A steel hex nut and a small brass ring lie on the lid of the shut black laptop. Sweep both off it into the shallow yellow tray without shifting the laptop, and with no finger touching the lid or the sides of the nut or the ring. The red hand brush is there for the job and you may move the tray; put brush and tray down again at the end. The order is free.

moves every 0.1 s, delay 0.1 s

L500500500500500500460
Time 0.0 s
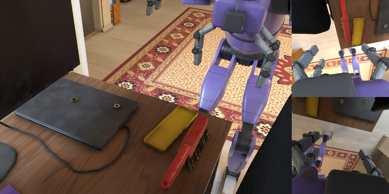C536 R491571462500600500411500545128e477515545 L546579383500600500411500545128e629531378

R500500504 L498503500500500500460
R499500510 L494508501500501500460
R499500519 L486517503500503500500
R498500528e520500531 L477526505500504500460
R498500534e518509535 L471534507500504500460
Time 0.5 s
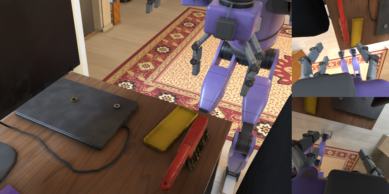C536 R491571469500600500411500545128e483513554 L540586384500600500413500549087e624535377

R498500536e516515535 L468538508500505500460
R498500537e516519534 L468540507499506500460
R498500537e515523532 L468542506499506501460
R498500536e514526530 L472544506500504501460
R498500535e513529527 L479548505500503501460
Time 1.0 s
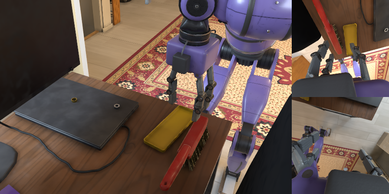C536 R490571489500600499411501545128e493525573 L524608388501600500418500557048e607546377

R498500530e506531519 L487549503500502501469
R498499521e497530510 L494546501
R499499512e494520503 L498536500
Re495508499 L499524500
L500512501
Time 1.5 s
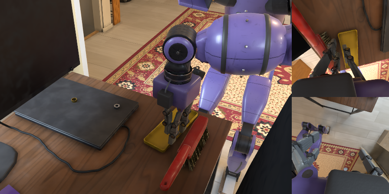C536 R489571499500600499411500545128e494538579 L520629389500600500419500558017e603557377

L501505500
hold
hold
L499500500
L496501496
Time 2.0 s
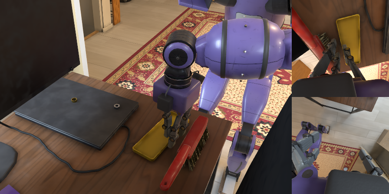C536 R489571499500600500411500545128e493537578 L520630389500600500419500558017e603558377

L494504492
L495511493
L497516496
L498514499
L499508500
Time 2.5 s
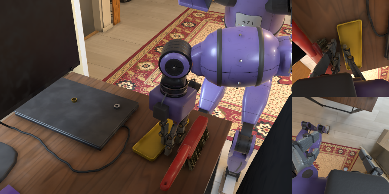C536 R489571499500600500411500545128e493537578 L517636386500600501419500558017e600561378

L500504500
hold
hold
L501503500500500499483
hold
hold
